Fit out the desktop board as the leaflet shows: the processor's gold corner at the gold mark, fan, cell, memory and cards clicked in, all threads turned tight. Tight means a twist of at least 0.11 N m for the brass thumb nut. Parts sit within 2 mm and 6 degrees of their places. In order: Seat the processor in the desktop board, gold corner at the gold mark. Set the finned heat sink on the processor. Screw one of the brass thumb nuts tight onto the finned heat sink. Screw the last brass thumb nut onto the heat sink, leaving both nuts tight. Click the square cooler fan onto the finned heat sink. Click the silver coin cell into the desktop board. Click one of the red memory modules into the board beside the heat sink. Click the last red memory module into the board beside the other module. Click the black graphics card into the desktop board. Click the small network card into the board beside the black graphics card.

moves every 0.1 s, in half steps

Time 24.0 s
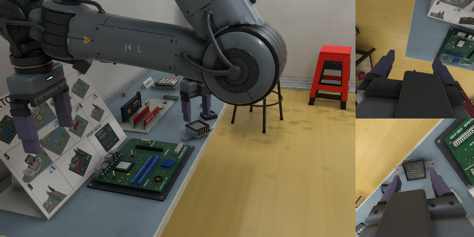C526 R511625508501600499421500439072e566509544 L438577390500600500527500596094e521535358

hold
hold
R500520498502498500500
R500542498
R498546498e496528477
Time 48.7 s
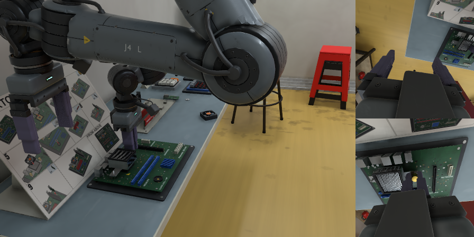C526 R460631468500600500535500594014e537545506 L438577390500600500527500596094e521535358

R500500500500610500500
R500500500500610500500
R500500500500610500500
R500500500500610500500
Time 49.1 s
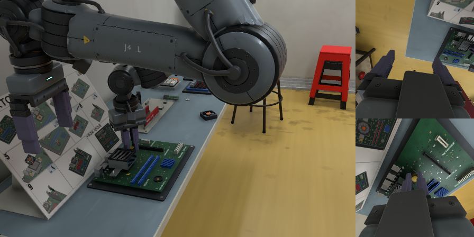C526 R460631468500600500593500536014e539545495 L438577390500600500527500596094e521535358

R500500500500608500500
R500500500500600500510
R500500500500562500507
R502500500500522500500
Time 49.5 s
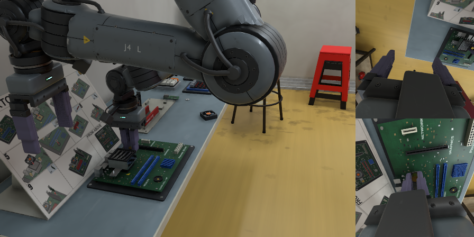C526 R460631468500600500595500469014e539544482 L438577390500600500527500596094e521535358

hold
hold
hold
hold
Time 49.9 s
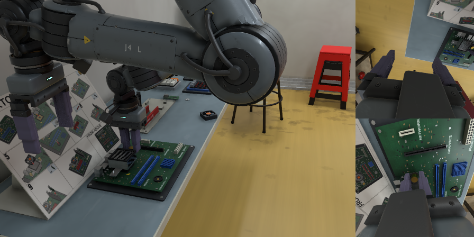C526 R461631469501600500595500468021e539544482 L438577390500600500527500596094e521535358

hold
hold
R498500500500454502500
R498500500498408502500
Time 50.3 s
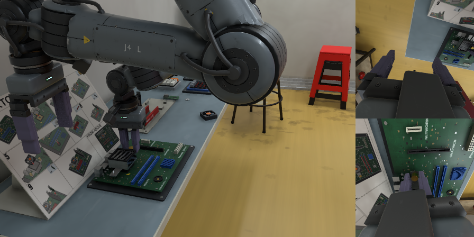C526 R461631468500600500600500491021e539544484 L438577390500600500527500596094e521535358

R500500502500392500500
R498498500500390500500
R500500500500390500500
R502500500500390500500
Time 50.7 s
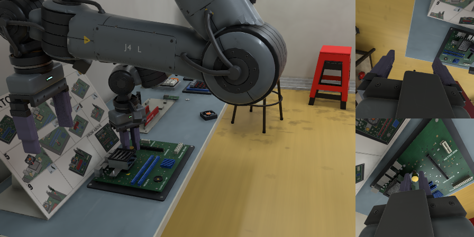C526 R461631468500600501573500568021e539545499 L438577390500600500527500596094e521535358

R500500500498392500500
R498500500498394500500
R500500500500392500500
R500500500500392500500e475500546
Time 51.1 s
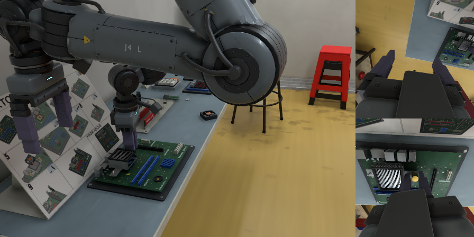C526 R461631468499600500499500600021e536545509 L438577390500600500527500596094e521535358

R500500500500392498500
R500500500500392498500
R500500498498392500500
R500500500498392500500
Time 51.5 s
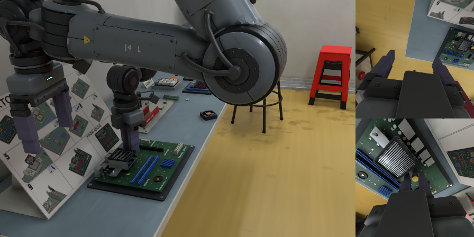C526 R461631468500600500425500566021e529545517 L438577390500600500527500596094e521535358

R500500500500392500500
R498500500500392500500
R500500500500392498500
R500500500500392498500
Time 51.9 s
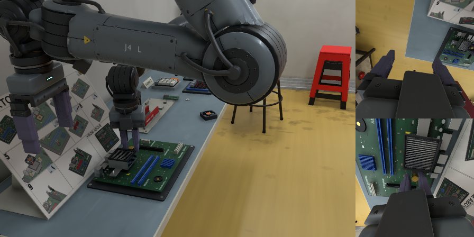C526 R461631468500600501401500489021e518544525 L438577390500600500527500596094e521535358

R500500498498392500500
R500500500498392500500
R500500500500392500500
R500500500500394500500
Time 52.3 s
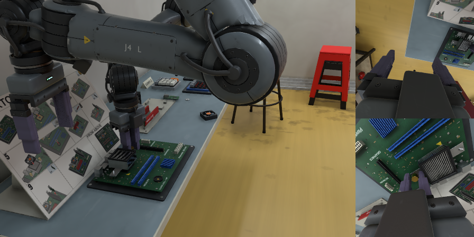C526 R460631468499600500441499419021e503540533 L438577390500600500527500596094e521535358

R500500500500392498500
R500500500500392498500
R498500498500392500500
R500500500500392500500
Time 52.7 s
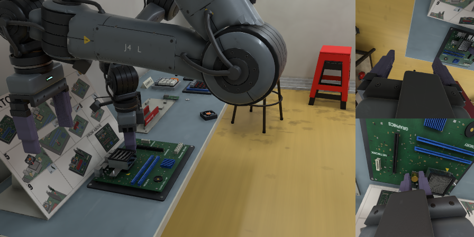C526 R461631468500600500520500402021e488535536 L438577390500600500527500596094e521535358

R500500500500392500500
R500500500500398500500
R500500500500436498500
hold
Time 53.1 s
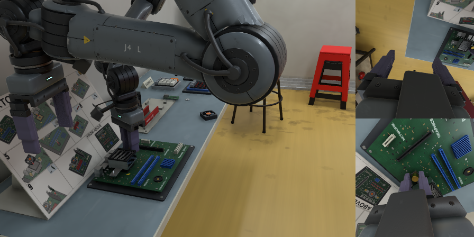C526 R460631468500600501571500430021e477530537 L438577390500600500527500596094e521535358

R502500498498498500500
R500500498498502500479
hold
R498500500500500500500
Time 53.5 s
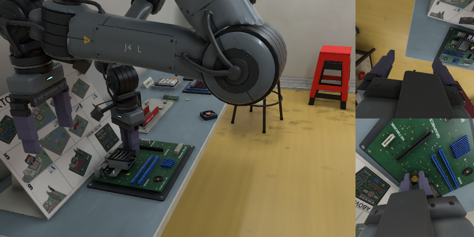C526 R460631468500600500571499430021e477530537 L438577390500600500527500596094e521535358

hold
hold
hold
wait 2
R500498500500546500500
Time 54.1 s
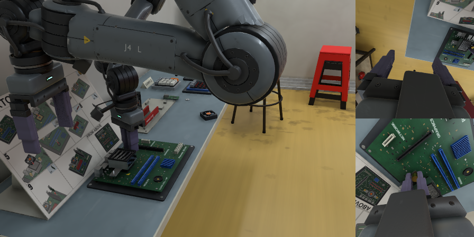C526 R460631468500600500571500430015e477530537 L438577390500600500527500596094e521535358

R500498500500592500500e555526498
R500498500500608500500
R500498498500610500500
R500498498500610500500
